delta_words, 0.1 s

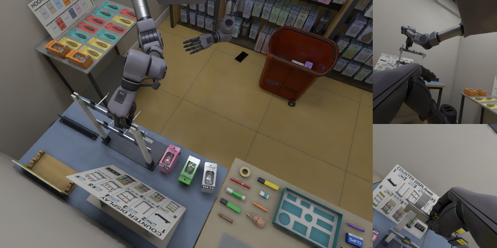R -216 709 392, -9 99 -13, -47 -16 -87, 7, tips 15 35 124, 21 58 125, 5 57 125, -12 43 56, -28 40 50. L 12 930 1055, -88 46 14, 38 50 78, 96, tips 15 12 123, 26 -105 124, 5 -106 125, -16 -106 122, -40 -102 103. Base. Camera 1072, -1 88 48, 100 1 0

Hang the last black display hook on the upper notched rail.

R down 5 near 1 tipaway 0 close 7t502518493i499490496m500491495r500500500l500499501 L right 0
